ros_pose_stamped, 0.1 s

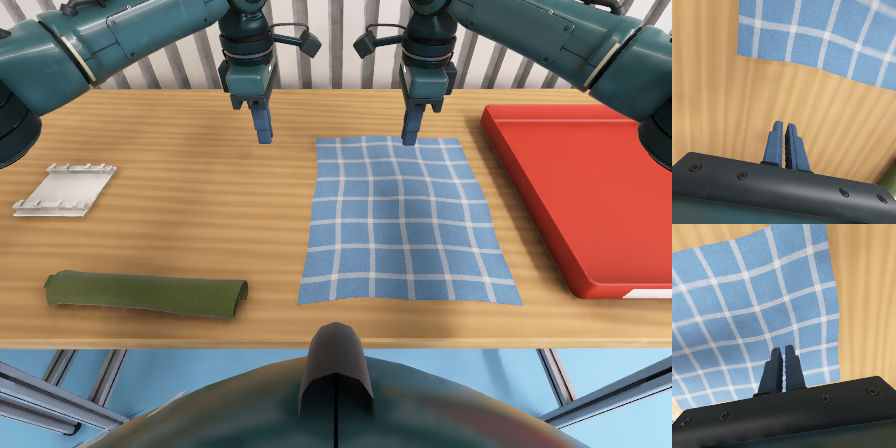R 573 -121 69, 1 1 -100, 100 -2 1, 6. L 578 117 69, 0 0 -100, -100 2 0, 6. Base. Head 0 49. Camera 107 0 375, 66 0 -75, 0 -100 0
right_pose: {position: {x: 0.5727, y: -0.1210, z: 0.0690}, orientation: {x: 0.715, y: 0.699, z: 0.006, w: 0.002}}
right_gripper: {position: 0.0060}
left_pose: {position: {x: 0.5779, y: 0.1175, z: 0.0686}, orientation: {x: 0.701, y: -0.713, z: 0.000, w: 0.003}}
left_gripper: {position: 0.0058}
base: {forward: 0.0000, left: 0.0000, turn_left: 0.000}
head: {pan: 0.000, tilt: 0.849}

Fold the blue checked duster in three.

right_pose: {position: {x: 0.5728, y: -0.1208, z: 0.0690}, orientation: {x: 0.715, y: 0.699, z: 0.006, w: 0.002}}
right_gripper: {position: 0.0080}
left_pose: {position: {x: 0.5780, y: 0.1178, z: 0.0684}, orientation: {x: 0.701, y: -0.713, z: 0.001, w: 0.003}}
left_gripper: {position: 0.0079}
base: {forward: -0.0068, left: -0.0300, turn_left: -0.001}
